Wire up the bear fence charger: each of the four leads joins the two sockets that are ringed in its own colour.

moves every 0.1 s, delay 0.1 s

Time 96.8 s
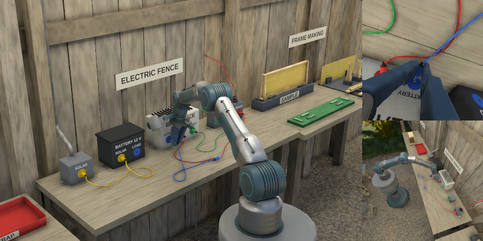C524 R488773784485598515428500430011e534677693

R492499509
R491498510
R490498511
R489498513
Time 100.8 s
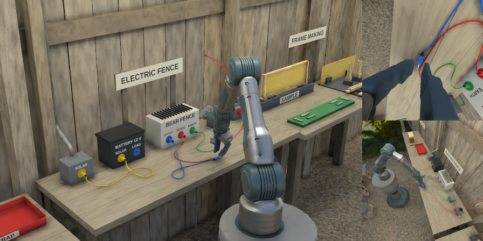C524 R539774761495593537433469568020e556644675

R496516501
R499512502500500501497
R500508502
R501506500501500500494
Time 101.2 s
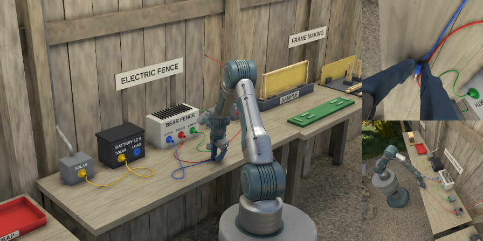C524 R538780762496593537434470569020e554648679

R501503499
R500502499
hold
R500502499
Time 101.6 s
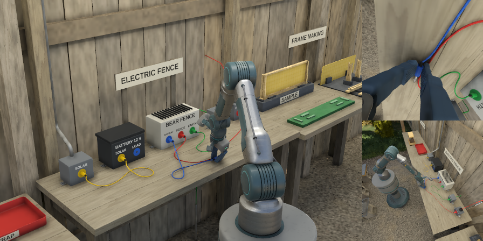C524 R538781763496592538434469569014e554649679

R500502499499500500496
hold
R500502499500500500496
hold
